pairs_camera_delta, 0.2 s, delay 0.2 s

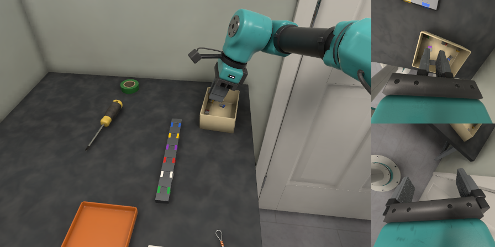R 423 -132 629, -58 63 51, -51 -77 37, 94. L 86 -82 757, -32 72 61, 4 -64 77, 17. Camera 1342, 0 -75 -66

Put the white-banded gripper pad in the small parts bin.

R: position x=+0 y=+0 z=+0 | L: position x=+11 y=-13 z=+17 rotation rx=+2.1 ry=+2.8 rz=+1.2 grip=-3
